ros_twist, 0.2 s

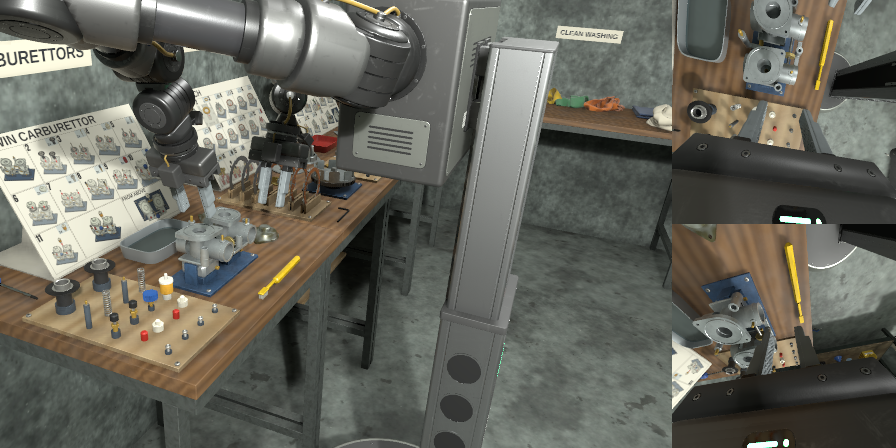R 324 28 1014, 0 31 -95, -100 -1 0, 30. L 381 204 1046, 0 -34 -94, -100 0 0, 46. Base. Camera -176 971 1428, 32 -86 -40, -92 -38 6

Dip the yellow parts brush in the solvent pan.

right_twist: {linear: {x: -0.060, y: 0.028, z: -0.177}, angular: {x: 0.00, y: 0.00, z: 0.04}}
right_gripper: {position: 0.030}
left_twist: {linear: {x: 0.000, y: 0.000, z: 0.000}, angular: {x: 0.00, y: 0.00, z: 0.00}}
left_gripper: {position: 0.046}
cmd_vel: {linear: {x: 0.000, y: 0.000}, angular: {z: 0.00}}
